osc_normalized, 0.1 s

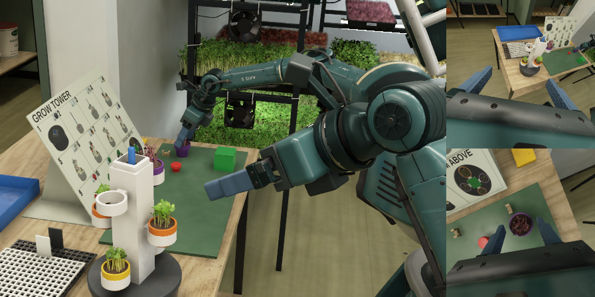R 482 -680 65, 39 -16 -91, -38 -93 0, 64. L 384 271 439, 63 -54 -56, -66 -75 0, 110. Base. Camera 447 863 737, -5 -91 -41, -100 3 4

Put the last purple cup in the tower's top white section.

[0.004, -0.004, -0.019, 0.000, 0.000, 0.000, -0.17, 0.000, 0.000, 0.000, 0.000, 0.000, 0.000, -1.00, 0.000, 0.000, 0.000]
